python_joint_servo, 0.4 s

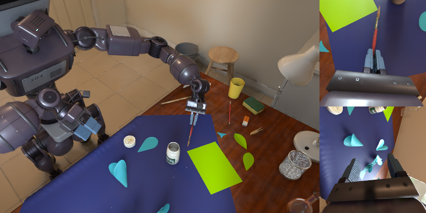R joints 109 63 -65 135 -133 80 -15, 643 -40 233, 67 31 -67, 61 29 74, 70. L joints 67 73 -35 77 -73 60 -57, 800 386 43, 28 -55 -79, -89 -45 -1, 6. Torso joints 94. Camera 1141 -223 841, -47 51 -71, 73 68 0
right.servo_j([1.911, 1.091, -1.135, 2.357, -2.329, 1.391, -0.255])
right.gripper.move(0.070)
left.servo_j([1.177, 1.277, -0.610, 1.348, -1.273, 1.050, -0.995])
left.gripper.move(0.006)
torso.move(0.094)

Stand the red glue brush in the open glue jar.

left.servo_j([1.204, 1.317, -0.595, 1.384, -1.261, 1.085, -0.953])
left.gripper.move(0.000)
